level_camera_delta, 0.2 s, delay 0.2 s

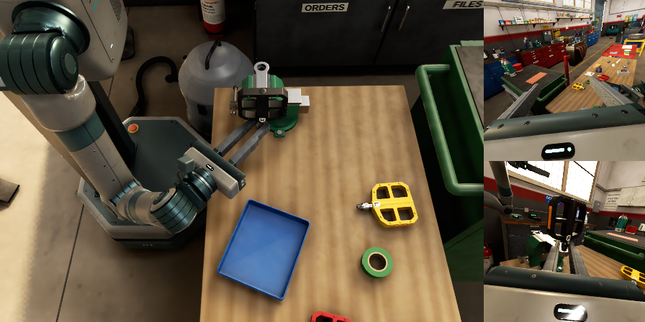R 9 683 460, 66 0 76, 76 0 -66, 22. L 86 419 768, 61 25 -75, -77 -4 -64, 128. Camera 821, -4 88 48, 100 4 0

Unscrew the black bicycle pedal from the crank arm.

R509500518500500500500 L500500499500500500500
